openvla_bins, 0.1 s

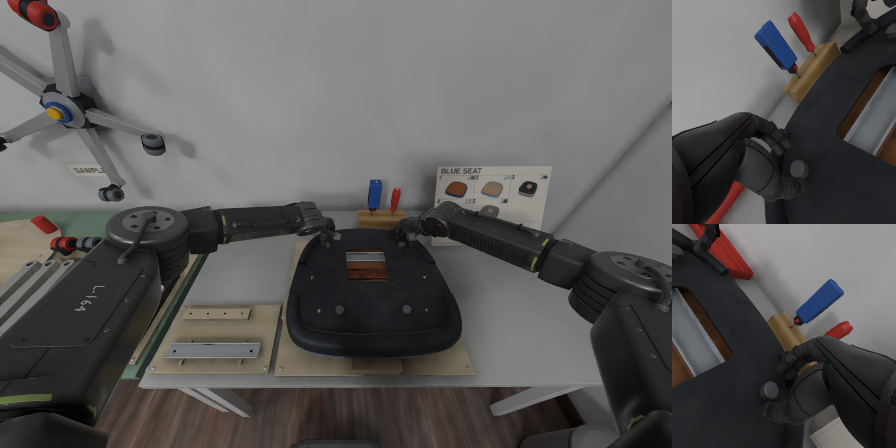R 221 54 731, -1 72 69, -32 -66 68, 37, tips 13 14 105, 20 64 105, 5 64 106, -8 34 56, -18 32 50. L -29 52 730, 1 72 70, -30 67 -68, 37, tips 13 -14 104, 20 -64 105, 6 -64 105, -8 -34 55, -18 -32 50. Base. Head 0 42. Camera 1439, 0 -74 -67

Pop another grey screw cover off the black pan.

128 131 131 128 128 128 118 128 128 128 128 128 128 128 128 128 128 128 128 128 128 128 128 131 131 128 128 128 117 128 128 128 128 128 128 128 128 128 128 128 128 128 128 128 128 128 128 128 128
